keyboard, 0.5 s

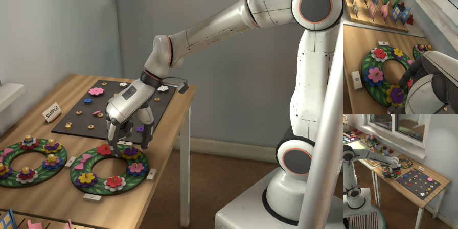R -126 649 901, 0 100 0, -89 0 -46, 37, tips 21 26 177, 22 107 178, 9 62 102, -14 58 90, -31 56 81. Base. Camera 683, -1 52 86, 100 2 0

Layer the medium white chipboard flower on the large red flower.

> r6 w2 ring 0 -2 3 little 0 -1 3
